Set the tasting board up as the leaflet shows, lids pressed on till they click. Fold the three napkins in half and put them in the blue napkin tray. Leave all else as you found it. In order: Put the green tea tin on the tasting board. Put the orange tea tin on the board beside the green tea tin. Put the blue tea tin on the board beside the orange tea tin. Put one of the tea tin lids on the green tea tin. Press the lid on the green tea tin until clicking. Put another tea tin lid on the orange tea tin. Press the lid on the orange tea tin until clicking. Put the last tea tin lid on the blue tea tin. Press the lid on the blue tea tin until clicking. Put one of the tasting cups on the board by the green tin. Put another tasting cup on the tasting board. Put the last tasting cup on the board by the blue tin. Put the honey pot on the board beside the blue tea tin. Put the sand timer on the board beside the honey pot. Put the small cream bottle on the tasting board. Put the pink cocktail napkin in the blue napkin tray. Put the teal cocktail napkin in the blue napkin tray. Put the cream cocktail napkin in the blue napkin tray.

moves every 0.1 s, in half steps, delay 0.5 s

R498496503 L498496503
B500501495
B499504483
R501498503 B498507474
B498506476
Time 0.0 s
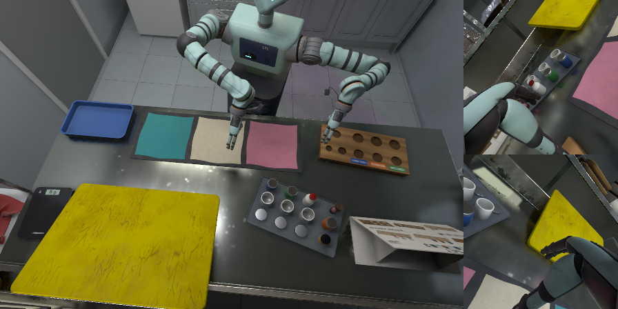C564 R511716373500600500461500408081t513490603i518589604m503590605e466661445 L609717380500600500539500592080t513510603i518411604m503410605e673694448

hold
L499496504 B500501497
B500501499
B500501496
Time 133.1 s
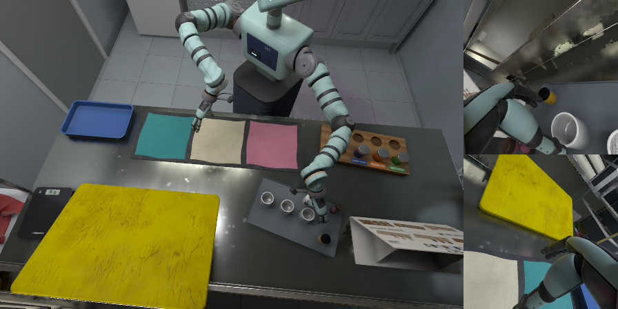C564 R478716392500600500431500428081t513490603i518589604m503590605e462661476 L588738299500600500450500586073t513504605i517418605m503418605e621703379

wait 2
L501498503
L501502503
L498506503
L498512503
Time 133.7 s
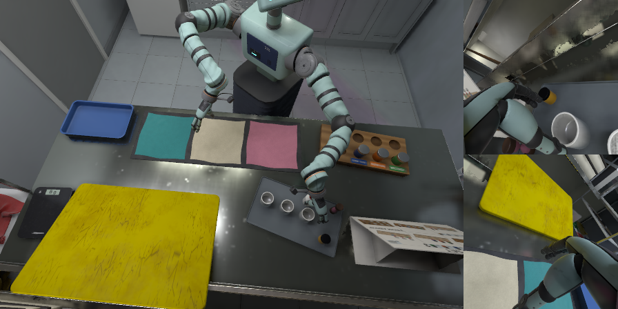C564 R479716392500600500431500428081t513490603i518589604m503590605e462661476 L588738299500600500450500586073t513504605i517418605m503418605e622702380

L499518504
L499524504
L497530505
L497532505
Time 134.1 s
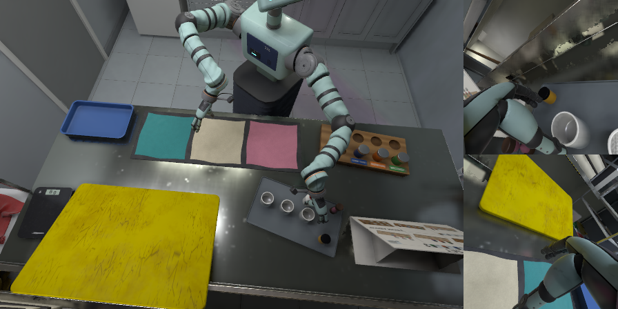C564 R479716392500600500431500428081t513490603i518589604m503590605e462661476 L588739299500600500450500586073t513504605i517418605m503418605e621703380

L498528503
L498522503
L499518504
L499514504
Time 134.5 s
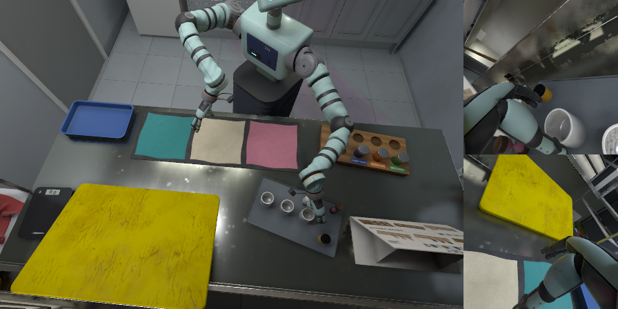C564 R479716392500600500431500428081t513490603i518589604m503590605e462661476 L587745299500600500450500586073t513504605i517418605m503418605e621706380

L499508504
hold
hold
hold
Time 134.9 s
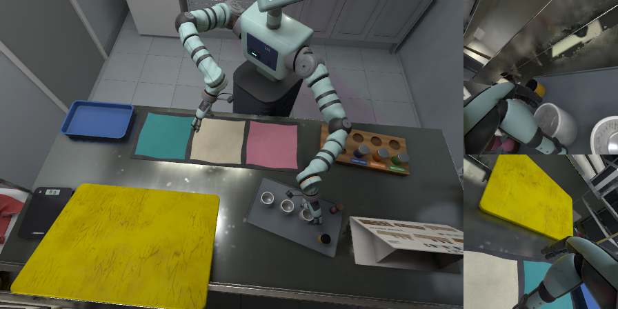C564 R479716392500600500431500428081t513490603i518589604m503590605e462661476 L587751299500600500450500586073t513504605i517418605m503418605e620708380

Lt500497500i500505500m500505500
hold
Lt500497500i500505500m500505500
Lt500497500i500505500m500505500
Li500505500m500505500
Lt500497500i501505500m500505500
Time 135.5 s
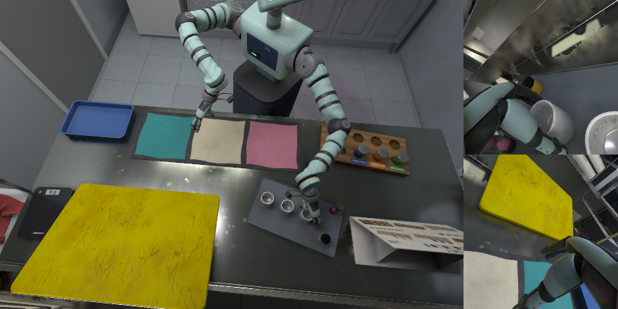C564 R479716392500600500431500428081t513490603i518589604m503590605e462661476 L587753299500600500450500586071t513503605i517419605m503419605e620709381

Li501505500m500505500
Lt500498499i500505500m500505500
Lt500498499i500505500m500505500
Lt500497500i500505500m500505500
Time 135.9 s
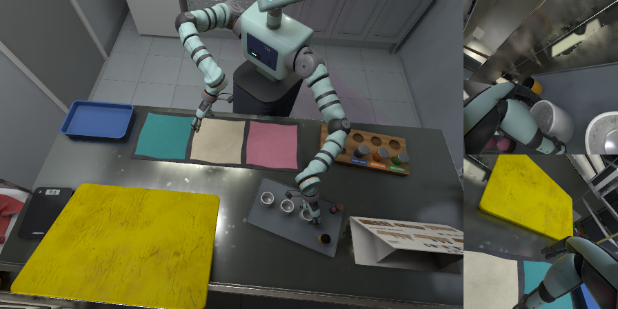C564 R479716392500600500431500428081t513490603i518589604m503590605e462661476 L587753299500600500450500586060t513499605i517426605m503426605e620709381

Lt500495500i500505500m500505500
Lt500496500i500501500m500501500
Lt500489500i500504499m500502499
Lt500483499i499508499m500504499
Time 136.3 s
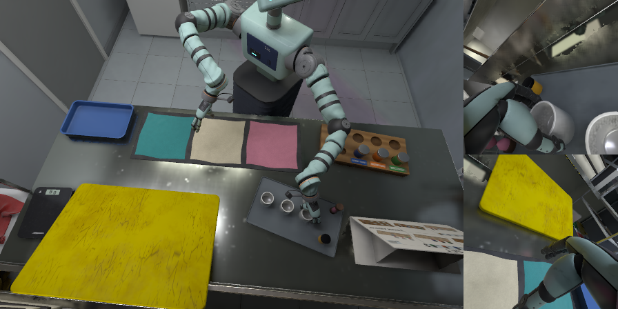C564 R479716392500600500431500428081t513490603i518589604m503590605e462661476 L587753299500600500450500586052t513496604i518432605m503432605e620709381

Lt501482499i499511499m500506499
Lt501482498i499512498m500507498
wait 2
L501482503
L501466503
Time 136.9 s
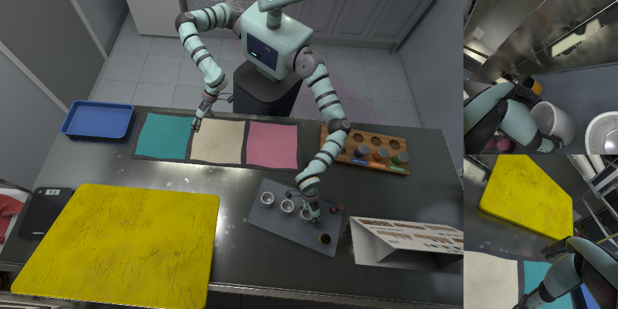C564 R479716392500600500431500428081t513490603i518589604m503590605e462661476 L587753299500600500450500586048t513494604i518434605m503433605e620709381

L499448504
L499434504
L501418506
L504412508
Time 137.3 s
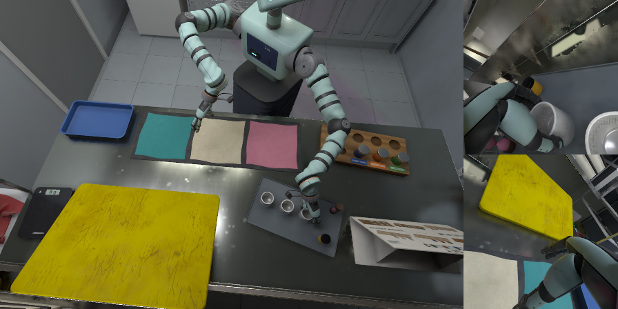C564 R479716392500600500431500428081t513490603i518589604m503590605e462661476 L587753299500600500450500586047t513494604i517435605m503434605e620709380

L518428519500502500500
L538448533500504500500
L558470546500504500500
L569486556500506500500
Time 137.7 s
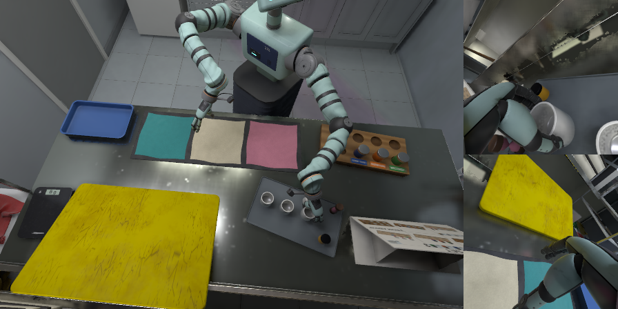C564 R479716392500600500431500428081t513490603i518589604m503590605e462661476 L587741299500600500450500586047t513494604i517435605m503434605e621703380

L565494553500506500500
L558494551501504498500
L552496549503506499500e551458546
Re501502496 L553498550503506499500e554518546
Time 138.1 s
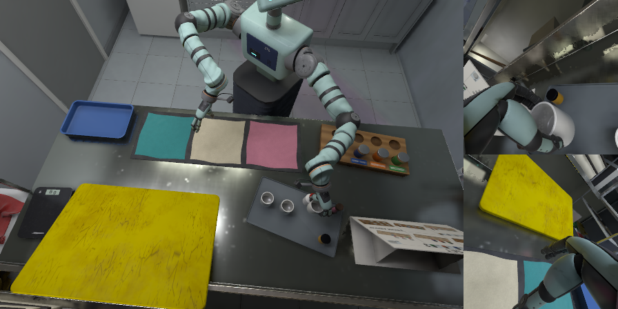C564 R478716392500600500431500428081t513490603i518589604m503590605e462661476 L593728304500600500451500587047t513494604i517435605m503434605e632696384

Re501502496 L564496555500506500500e558560551
L574494559500506500500t500481498m501506499e559568559
L579496562501506498500
L578496559501504498500
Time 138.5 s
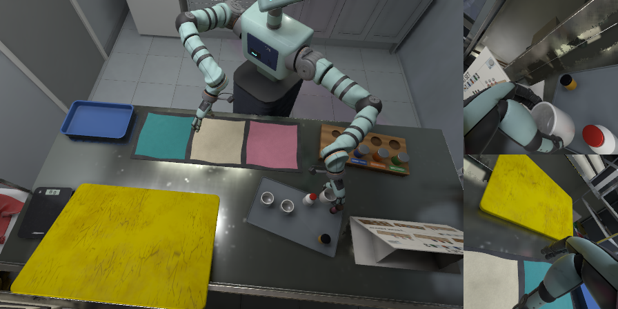C564 R479716392500600500431500428081t513490603i518589604m503590605e462661476 L606727314500600499455501589047t513494604i517435605m503434605e646683394

L576494558
L578498557
L580502553
L581502552
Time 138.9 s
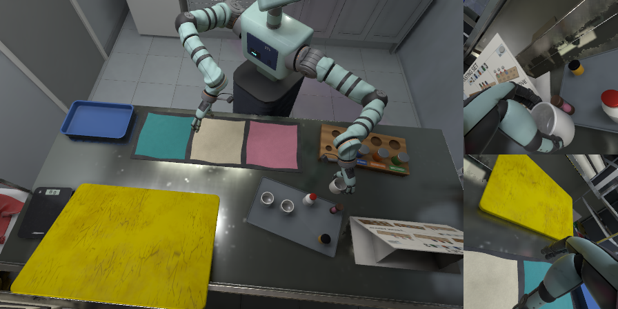C564 R479717392500600500431500428081t513490603i518589604m503590605e462661476 L620727326500600499460500592047t513494604i517435605m503434605e659698407

L581502552501498498500
L580500553501496498500
L578500552e508528556
L579500551500498500500e503530553
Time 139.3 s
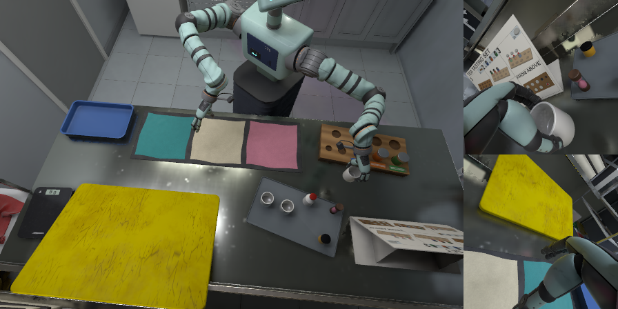C564 R479716392500600500431500428081t513490603i518589604m503590605e462661476 L637727338500600499461501592047t512494604i517435605m503434605e666707422

L579500551500496500500e503522550
L579500551e501520549
L578500552e499518545
L576500551501498498500e498514542
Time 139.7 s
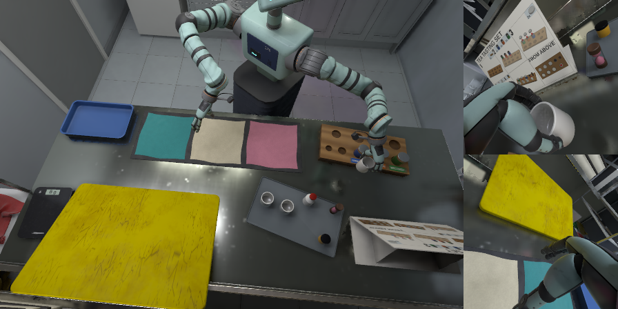C564 R479716392500600500431500428081t513490603i518589604m503590605e462661476 L655728349500600500460501592047t512494604i517435605m503434605e670714436

L579500551501496498500e497512537
L579500551
L578500552500498500500
L578500552500496500500
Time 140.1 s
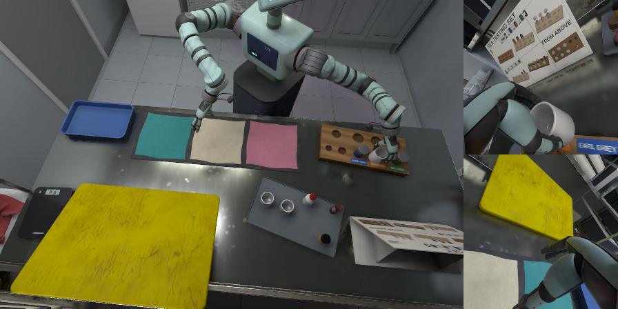C564 R479716392500600500431500428081t513490603i518589604m503590605e462661476 L672728359500600499458501591047t512494604i517435605m503434605e670719448

L578498549e498504518
L576500548501498498500e498504511
L571506548501498498500e498504511
L555524537
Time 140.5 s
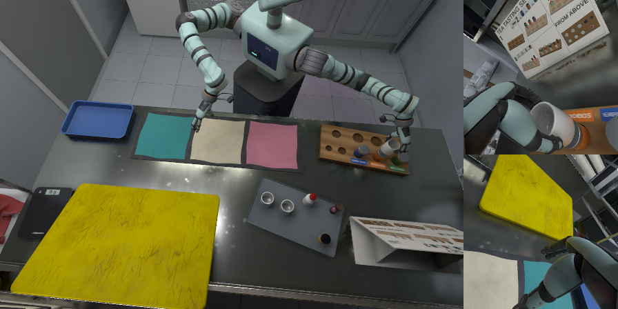C564 R479716392500600500431500428081t513490603i518589604m503590605e462661476 L690729370500600500457500590047t512494604i517435605m503434605e669720456

L537544524500498500500
L517552514e487524508
L504550505e487522508
L501538503e487522501
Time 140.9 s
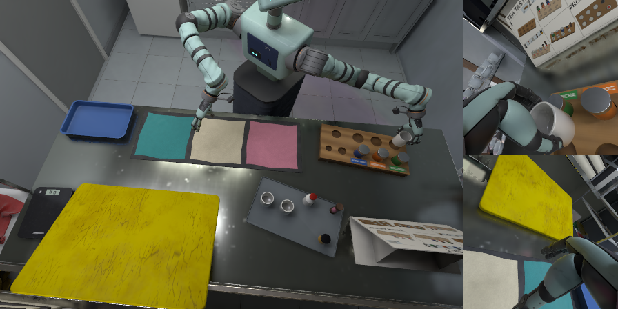C564 R479716392500600500431500428081t513490603i518589604m503590605e462661476 L707730381500600500455500589047t512494604i517435605m503434605e669721460

L499526504
L499512502
hold
hold
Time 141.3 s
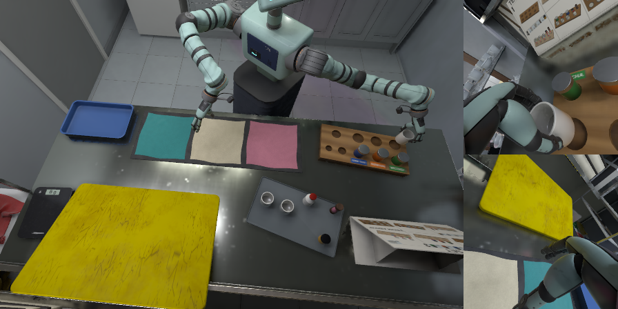C564 R479716392500600500431500428081t513490603i518589604m503590605e462661476 L713740385500600500454500589047t512494604i517435605m503434605e666726462

hold
L498498503
L499504502498500499500
L499506502
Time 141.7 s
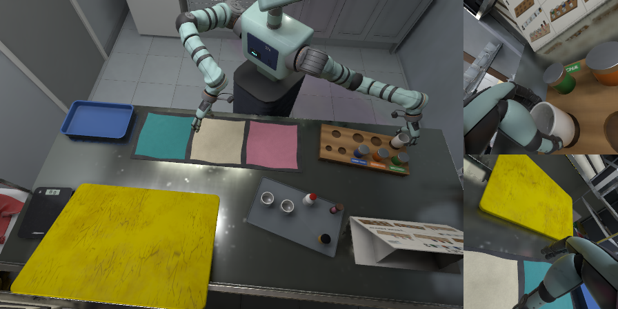C564 R479716392500600500431500428081t513490603i518589604m503590605e462661476 L714746385500600500454500589047t512494604i517435605m503434605e665728462

L499506502t502482498
L499506502
L501506503
L501506503
L501506503
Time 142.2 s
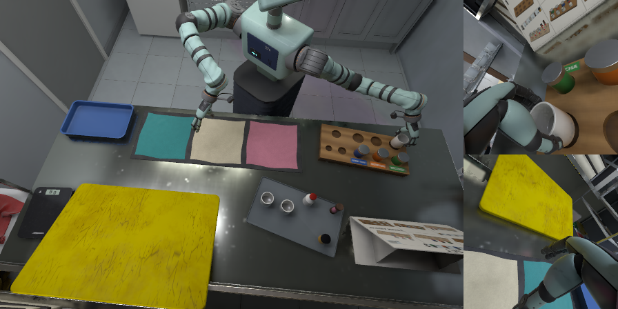C564 R479716392500600500431500428081t513490603i518589604m503590605e462661476 L713747385500600500454500589047t512494604i517435605m503434605e664729462

L501506503
L501506503
L501506503
L499506504
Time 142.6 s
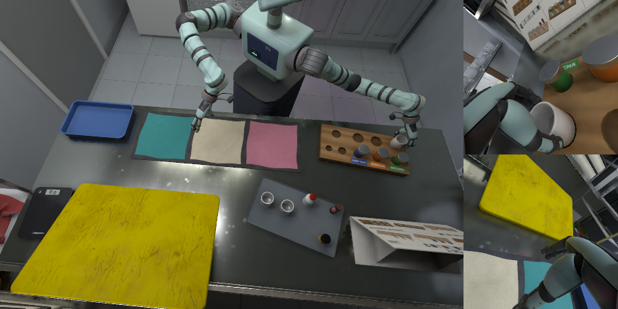C564 R479716392500600500431500428081t513490603i518589604m503590605e462661476 L713749385500600500454501589047t513494604i517434605m503434605e664731462

L498506503
hold
L501496503
hold
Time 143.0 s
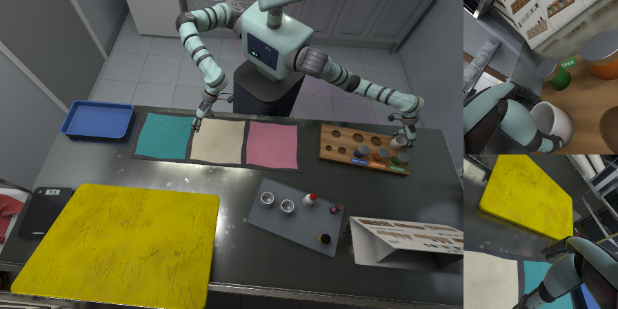C564 R479716392500600500431500428081t513490603i518589604m503590605e462661476 L714752385500600500454501589047t513494604i517434605m503434605e663732461

hold
hold
hold
Lt500482499
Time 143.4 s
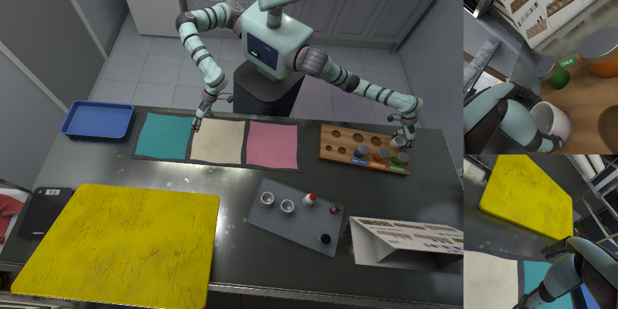C564 R479716392500600500431500428081t513490603i518589604m503590605e462661476 L713752385500600500454501589047t513494604i517434605m503434605e663732462

Lt500487499i500508499m500504499
Lt500496500i500502500m500501500
Lt500501500i500499500m500499500
Lt500501500i500499500m500499500
Lt500502500i500498500m500498500
Lt500502500i500498500m500497500
Lt500505500i500492500m500492500
Lt500509500i500487500m500487500
Lt500507500
Lt500503500
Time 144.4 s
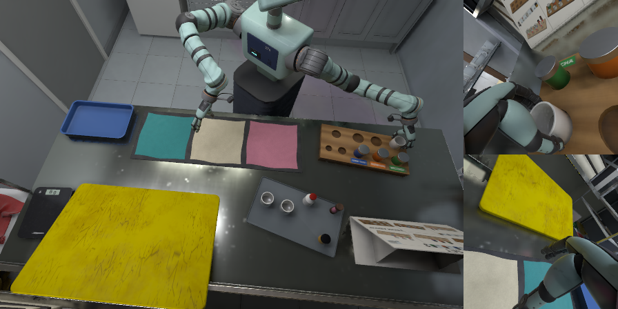C564 R479716392500600500431500428081t513490603i518589604m503590605e462661476 L713752385500600500454501589052t513496604i518432605m503431605e663732462

Li500498500
Li500499500
Lt500499500
hold
hold
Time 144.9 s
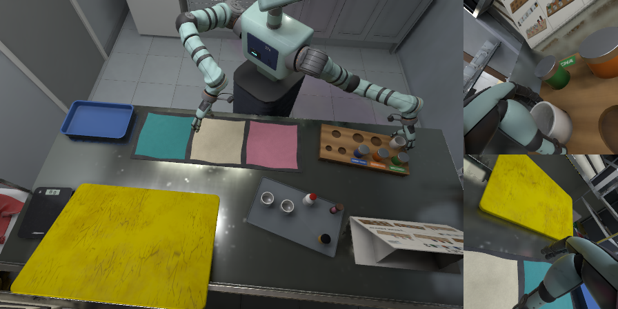C564 R479716392500600500431500428081t513490603i518589604m503590605e462661476 L713752385500600500454501589073t513505604i518419605m503419605e663732462

hold
hold
L499498502
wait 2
L499494502
L498482503
L499466504
L501448503
L496436499
L481438489500502500500
L461446479500506500500
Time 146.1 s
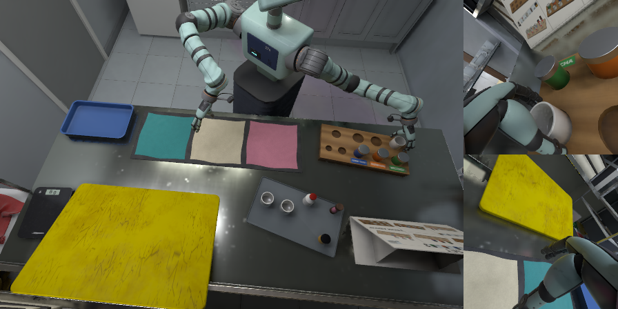C564 R479716392500600500431500428081t513490603i518589604m503590605e462661476 L713752385500600500454501589073t513503604i518418605m503418605e663731462

L441464466500508500500e507490483
L426480456500510500500e502500475
L420486451500512500500e502500472
L418488450499512502500e502498468
